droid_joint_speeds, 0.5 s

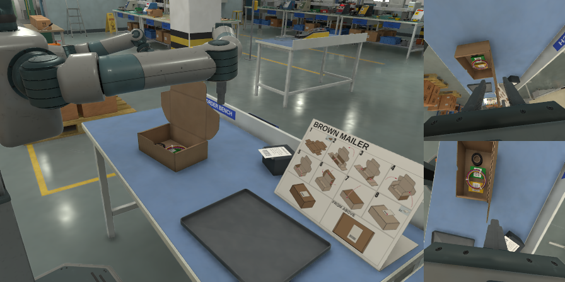R joints 94 28 -88 78 -87 95 -42, 708 -173 268, 0 0 -100, 100 3 0, 0. L joints 70 46 -58 86 110 -78 -54, 673 186 269, 2 -71 -70, 100 2 0, 50. Torso joints 754. Base. Camera -145 -1063 684, 61 67 -43, 74 -67 1

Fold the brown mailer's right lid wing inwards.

[-0.04, 0.01, -0.01, 0.03, -0.02, -0.03, 0.02, 1.00, -0.12, -0.12, -0.06, 0.05, -0.15, 0.17, 0.06, 0.66, 0.000, 0.000, 0.000, 0.000]
